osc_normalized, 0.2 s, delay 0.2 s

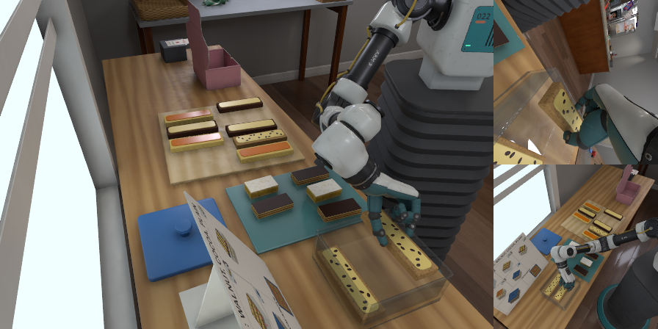R 511 -256 115, 52 24 -82, -42 91 0, 29, tips 14 15 125, 15 74 125, 6 43 68, -10 42 60, -22 40 55. Base. Camera 1009 -502 647, -79 -8 -60, -9 100 -1

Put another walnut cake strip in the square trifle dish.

[-0.005, -0.001, -0.193, 0.000, 0.000, 0.000, 0.71, 0.000, 0.000, 0.000, 0.000, 0.000, 0.000, 0.000, 0.000, 0.000, 0.000, 0.000, 0.000, 0.000, 0.000, 0.000, 0.000, 0.000, 0.000]
